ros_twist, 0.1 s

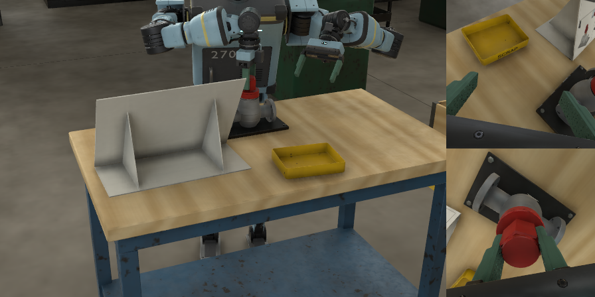R 479 9 157, 0 0 -100, -90 44 0, 41. L 530 214 197, 62 -43 -66, -57 -82 0, 110. Base. Camera 2358 -181 807, -90 5 -42, 6 100 -1

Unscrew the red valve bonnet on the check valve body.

right_twist: {linear: {x: 0.000, y: 0.000, z: 0.000}, angular: {x: 0.00, y: 0.00, z: 0.00}}
right_gripper: {position: 0.060}
left_twist: {linear: {x: 0.000, y: 0.000, z: 0.000}, angular: {x: 0.00, y: 0.00, z: 0.00}}
left_gripper: {position: 0.110}
cmd_vel: {linear: {x: 0.000, y: 0.000}, angular: {z: 0.00}}
